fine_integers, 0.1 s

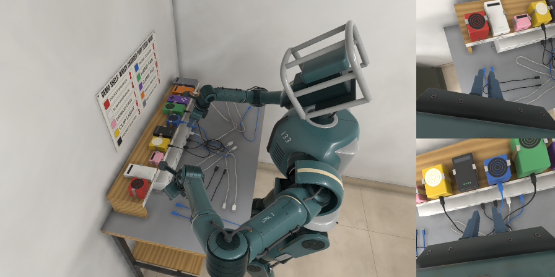R 533 -244 185, 44 -1 -90, -1 -100 1, 28. L 481 173 227, 45 -24 -86, -48 -88 0, 11. Base. Camera 218 692 1060, 17 -69 -71, -97 -23 -1
53277,-24413,18458,30534,-127,7048,2795,48117,17344,22651,28221,-7193,7766,1145,0,0,0

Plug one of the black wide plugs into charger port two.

53382,-24642,19961,30551,-181,6741,2795,46184,11891,20699,27074,-9609,7469,0,-5,1,0
